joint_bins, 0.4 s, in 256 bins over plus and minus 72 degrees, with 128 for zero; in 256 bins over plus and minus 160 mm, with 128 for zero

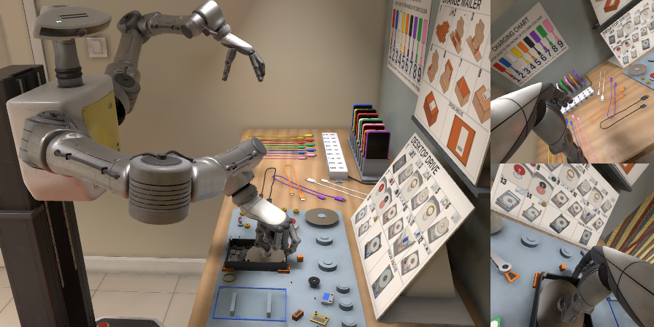R joints 77 56 -79 115 -134 89 -75, 584 -181 39, 7 -2 -100, 90 -44 8, 22, tips 15 24 122, 17 76 124, 7 49 68, -11 46 60. L joints 62 119 -37 137 99 -65 48, 452 418 335, 0 0 -100, -100 0 0, 104, tips 9 10 133, 25 -112 135, 6 -113 135, -11 -113 131. Torso joints 645. Base. Camera 605 -1133 662, -9 92 -38, 100 9 -2

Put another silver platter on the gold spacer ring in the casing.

129 134 129 135 130 127 126 57 128 128 128 128 128 128 128 127 131 128 128 131 128 128 128 128 128 128 128 255 128 128 128 128 128 128 128 128 128 128 128 128 128 128 128 128
